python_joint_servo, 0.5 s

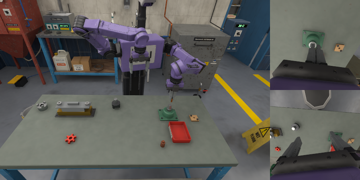R joints 150 38 63 122 -15 -97 98, 345 -99 273, 0 0 -100, 0 100 0, 94. L joints 75 26 115 95 23 140 172, 503 76 141, 0 1 -100, 30 95 1, 6. Torso joints 753. Base. Camera 1123 -361 722, -77 24 -59, 27 96 3
right.servo_j([2.619, 0.657, 1.093, 2.129, -0.257, -1.689, 1.711])
right.gripper.move(0.094)
left.servo_j([1.300, 0.453, 2.009, 1.659, 0.394, 2.447, 3.007])
left.gripper.move(0.006)
torso.move(0.753)
base.move(0.000, 0.000, 0.000)

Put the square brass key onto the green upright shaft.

right.servo_j([2.618, 0.656, 1.093, 2.131, -0.260, -1.687, 1.711])
left.servo_j([1.222, 0.420, 2.070, 1.673, 0.278, 2.513, 3.009])
left.gripper.move(0.000)
